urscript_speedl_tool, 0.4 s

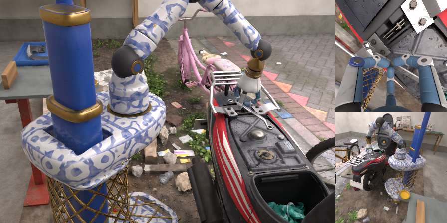R 316 620 1173, -11 98 16, 50 19 -84, 11, tips 0 -13 129, 13 6 132, -12 5 132. Base. Camera 705, 1 49 87, 100 -3 0

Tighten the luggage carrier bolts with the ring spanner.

speedl(in_tool([0.005, 0.034, -0.011, 0.00, -0.09, -0.45]), a=5)
rq_move(255)
set_thumb([0.000, 0.000, 0.000])
set_index([0.000, 0.000, 0.000])
set_middle([0.000, 0.000, 0.000])
set_base([0.000, 0.000, 0.000])
